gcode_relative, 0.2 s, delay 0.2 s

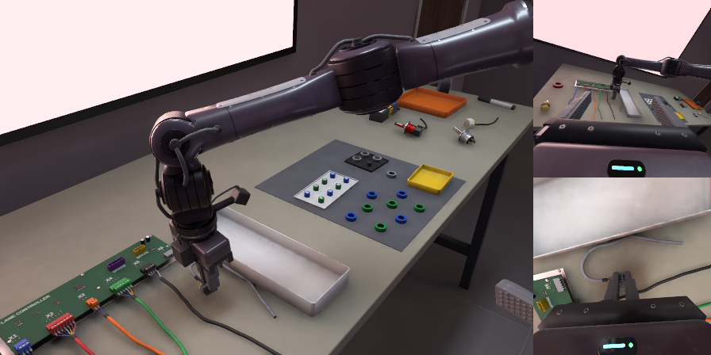R 581 -361 37, -13 -10 -99, -43 90 -3, 9. L 479 92 346, 28 -95 -12, -92 -30 26, 110. Camera 653 251 589, -24 -84 -49, -96 27 1

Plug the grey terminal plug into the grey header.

T1 G91 G1 X1.0 Y-3.4 Z33.5 A-0.3 B-4.0 C-6.0 S0.0
T2 G91 G1 X-0.6 Y-1.2 Z0.3
